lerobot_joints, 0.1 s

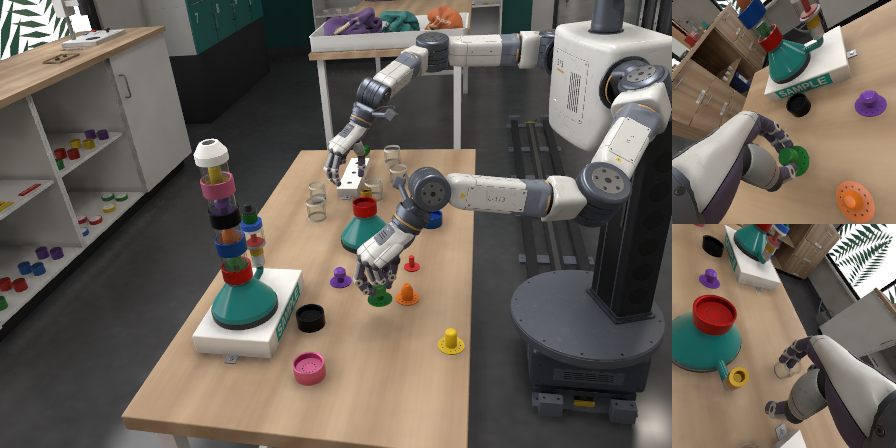R joints 94 17 -98 68 -105 52 -145, 712 -17 117, 1 0 -100, 92 40 1, 59, tips 15 10 125, 24 84 125, 6 84 125, -10 41 66, -21 39 60. L joints 64 45 -47 62 52 -66 17, 722 441 86, 0 0 -100, -99 -16 0, 20, tips 16 -29 124, 24 -64 126, 7 -65 125, -10 -41 56, -22 -41 51. Torso joints 541. Camera 861 1354 756, -6 -87 -49, -99 13 -10
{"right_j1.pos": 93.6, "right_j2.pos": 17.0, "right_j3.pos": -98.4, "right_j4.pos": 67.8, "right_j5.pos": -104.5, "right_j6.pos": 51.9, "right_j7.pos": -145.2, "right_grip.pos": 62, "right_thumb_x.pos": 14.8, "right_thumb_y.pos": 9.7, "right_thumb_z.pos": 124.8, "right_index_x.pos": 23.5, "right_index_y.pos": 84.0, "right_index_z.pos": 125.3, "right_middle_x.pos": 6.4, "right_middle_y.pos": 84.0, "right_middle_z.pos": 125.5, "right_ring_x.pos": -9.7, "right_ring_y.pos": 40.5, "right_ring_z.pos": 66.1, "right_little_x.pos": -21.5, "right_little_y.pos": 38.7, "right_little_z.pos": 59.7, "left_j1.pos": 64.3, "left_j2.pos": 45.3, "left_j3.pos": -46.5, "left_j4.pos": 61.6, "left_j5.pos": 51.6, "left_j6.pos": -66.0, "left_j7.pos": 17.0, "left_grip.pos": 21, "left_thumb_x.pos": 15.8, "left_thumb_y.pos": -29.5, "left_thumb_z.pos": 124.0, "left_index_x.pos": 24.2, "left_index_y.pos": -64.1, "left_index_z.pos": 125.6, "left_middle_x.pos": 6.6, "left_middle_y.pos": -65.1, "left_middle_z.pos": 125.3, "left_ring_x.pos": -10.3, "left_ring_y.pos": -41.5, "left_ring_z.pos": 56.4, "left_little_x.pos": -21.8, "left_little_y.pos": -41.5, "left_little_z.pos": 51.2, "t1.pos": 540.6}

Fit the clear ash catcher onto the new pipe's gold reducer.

{"right_j1.pos": 93.1, "right_j2.pos": 16.2, "right_j3.pos": -99.0, "right_j4.pos": 60.0, "right_j5.pos": -105.1, "right_j6.pos": 53.2, "right_j7.pos": -142.5, "right_grip.pos": 62, "right_thumb_x.pos": 14.9, "right_thumb_y.pos": 9.2, "right_thumb_z.pos": 124.7, "right_index_x.pos": 23.5, "right_index_y.pos": 84.3, "right_index_z.pos": 125.3, "right_middle_x.pos": 6.3, "right_middle_y.pos": 84.2, "right_middle_z.pos": 125.4, "right_ring_x.pos": -9.7, "right_ring_y.pos": 40.5, "right_ring_z.pos": 65.8, "right_little_x.pos": -21.1, "right_little_y.pos": 39.2, "right_little_z.pos": 59.4, "left_j1.pos": 65.2, "left_j2.pos": 43.6, "left_j3.pos": -47.4, "left_j4.pos": 69.0, "left_j5.pos": 48.6, "left_j6.pos": -71.5, "left_j7.pos": 24.7, "left_grip.pos": 6, "left_thumb_x.pos": 16.5, "left_thumb_y.pos": -40.1, "left_thumb_z.pos": 121.0, "left_index_x.pos": 23.5, "left_index_y.pos": -59.6, "left_index_z.pos": 124.5, "left_middle_x.pos": 6.3, "left_middle_y.pos": -59.6, "left_middle_z.pos": 123.3, "left_ring_x.pos": -10.3, "left_ring_y.pos": -42.4, "left_ring_z.pos": 55.9, "left_little_x.pos": -21.1, "left_little_y.pos": -40.7, "left_little_z.pos": 51.8, "t1.pos": 540.6}
